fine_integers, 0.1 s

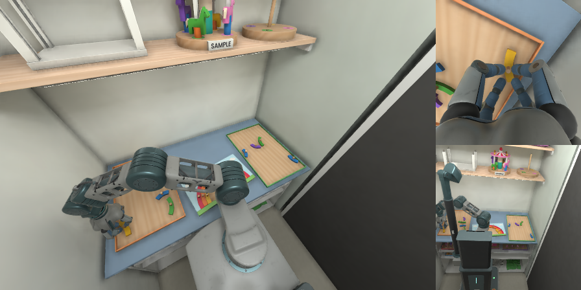R 379 440 58, 0 -1 -100, 35 94 -1, 24, tips 0 -21 158, 22 0 157, 0 22 157, -21 0 157. Base. Camera 12 128 789, 62 -30 -73, -44 -90 0
37888,44034,5814,5619,30904,-97,2423,0,-2140,15777,2185,0,15700,0,2183,15702,-2104,0,15698,0,0,0

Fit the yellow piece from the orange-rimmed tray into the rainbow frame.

37846,43957,5250,5630,30901,-88,2398,0,-2135,15779,2258,0,15713,0,2233,15711,-2115,0,15695,2,0,2
